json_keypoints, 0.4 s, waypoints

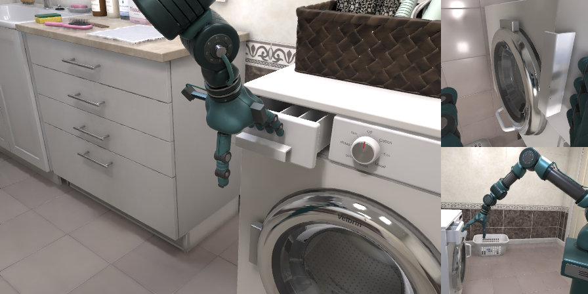R 736 77 773, 33 26 -91, 71 56 42, 126, tips 0 -76 145, 35 74 147, 12 74 147, -12 74 147, -35 74 147. Camera 530 -578 1110, 21 88 -43, 97 -23 1
{"arm": {"points": [696.5, 45.8, 881.6, 684.2, 35.9, 742.0, 788.3, 118.0, 803.4], "thumb": [0.0, -75.7, 144.6], "index": [34.5, 73.5, 147.0], "middle": [11.5, 73.7, 146.9], "ring": [-11.5, 73.7, 147.1], "little": [-34.5, 73.6, 146.7]}}

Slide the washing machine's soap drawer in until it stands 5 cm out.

{"arm": {"points": [705.5, 52.3, 881.5, 693.4, 42.4, 741.9, 797.5, 124.3, 803.6], "index": [34.5, 75.6, 145.8], "middle": [11.5, 74.7, 146.0], "ring": [-11.5, 74.8, 146.0]}}
